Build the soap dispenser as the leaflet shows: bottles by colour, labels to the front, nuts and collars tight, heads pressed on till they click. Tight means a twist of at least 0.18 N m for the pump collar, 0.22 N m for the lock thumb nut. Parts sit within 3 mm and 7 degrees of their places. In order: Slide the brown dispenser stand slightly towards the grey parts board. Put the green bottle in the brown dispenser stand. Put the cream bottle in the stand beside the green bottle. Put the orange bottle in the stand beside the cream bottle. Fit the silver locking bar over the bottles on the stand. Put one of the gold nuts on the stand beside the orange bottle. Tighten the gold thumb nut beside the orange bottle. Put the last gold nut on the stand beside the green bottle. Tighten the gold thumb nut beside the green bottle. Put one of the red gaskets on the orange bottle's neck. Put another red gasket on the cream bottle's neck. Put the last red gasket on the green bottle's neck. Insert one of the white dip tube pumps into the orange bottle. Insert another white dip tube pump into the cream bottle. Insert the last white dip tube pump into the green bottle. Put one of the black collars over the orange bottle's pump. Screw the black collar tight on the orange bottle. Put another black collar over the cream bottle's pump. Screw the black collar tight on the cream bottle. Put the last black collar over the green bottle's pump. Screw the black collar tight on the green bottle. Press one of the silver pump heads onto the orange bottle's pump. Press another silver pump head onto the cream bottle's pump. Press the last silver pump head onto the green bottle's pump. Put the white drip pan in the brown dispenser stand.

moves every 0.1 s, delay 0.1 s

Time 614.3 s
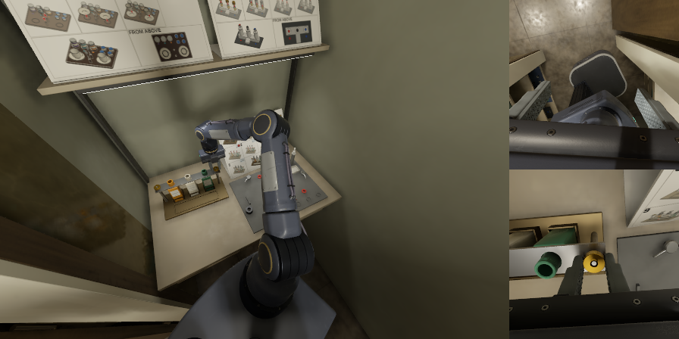C548 R449661394500600500597500523027e510573356 L399600195500600500480500598110e470547164 E455548

R500500500501560499500
R500500500501561499500e491492494
R500500500500560500500
R500500500500561500500
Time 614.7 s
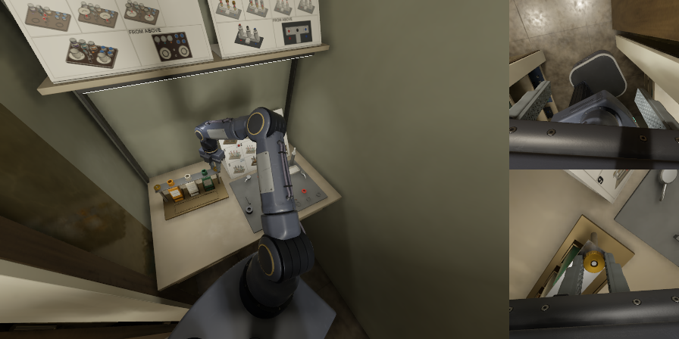C548 R449661394500600500581500441027e507569353 L399600195500600500480500598110e470547164 E455548

R500500500500561500500
R500500500500561499500e491494494
R500500500500560499500
R500500500500554499500
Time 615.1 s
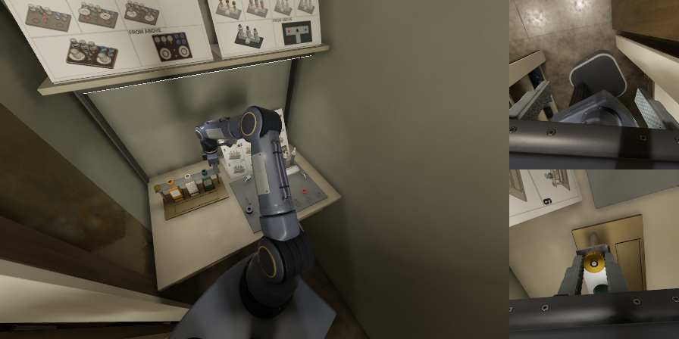C548 R449662394500600500520500402027e504567351 L399600195500600500480500598110e470547164 E455548

R500500500501545500515
R500500500501527500510
R500499500500510500500
hold
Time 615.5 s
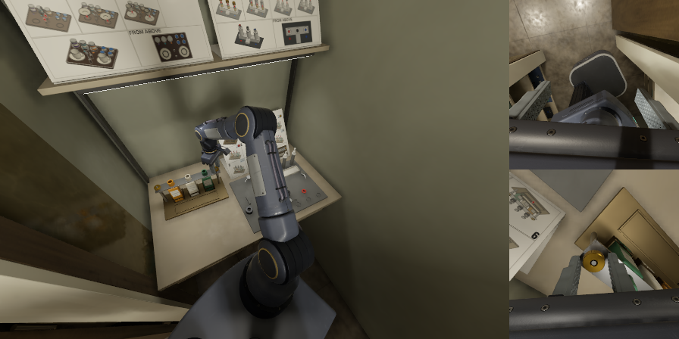C548 R449662394500600500468500405042e500565348 L399600195500600500480500598110e470547164 E455548

R502499499
hold
hold
hold
R501499499500483500500
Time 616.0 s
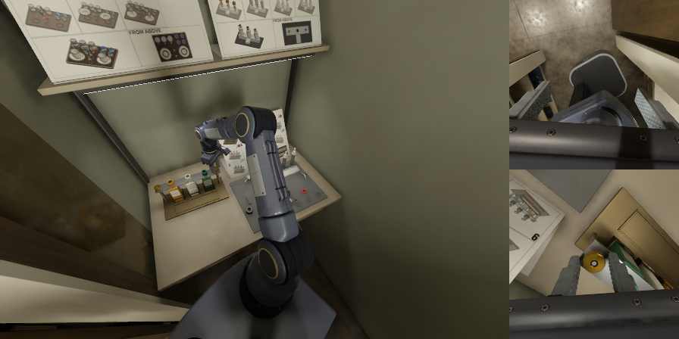C548 R449662394500600500468500405037e500565348 L399600195500600500480500598110e470547164 E455548

R501499499500465500500e509505505
R501499499500451501500
R501500499500445501500
R500499499500440500500
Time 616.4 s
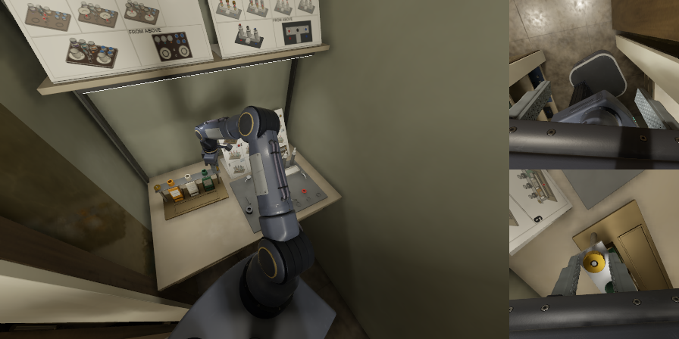C548 R449661394500600500508500400037e503567350 L399600195500600500480500598110e470547164 E455548

R500499499500439500500e510508508
R500499500500441500500
R501500500500439501500
R501500499500439500500
